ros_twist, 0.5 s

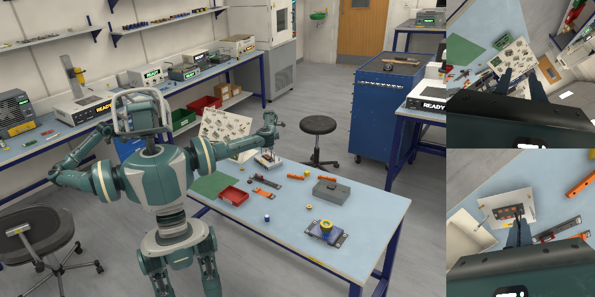R 352 -684 912, 0 0 -100, -98 -19 0, 3. L 502 54 1140, 49 -68 -55, 76 3 65, 36. Base. Camera -1157 7 1883, 84 -22 -50, -32 -94 -12

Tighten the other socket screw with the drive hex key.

right_twist: {linear: {x: -0.006, y: 0.000, z: -0.011}, angular: {x: 0.00, y: 0.00, z: 0.02}}
right_gripper: {position: 0.000}
left_twist: {linear: {x: 0.000, y: 0.000, z: 0.000}, angular: {x: 0.00, y: 0.00, z: 0.00}}
left_gripper: {position: 0.036}
cmd_vel: {linear: {x: 0.000, y: 0.000}, angular: {z: 0.000}}
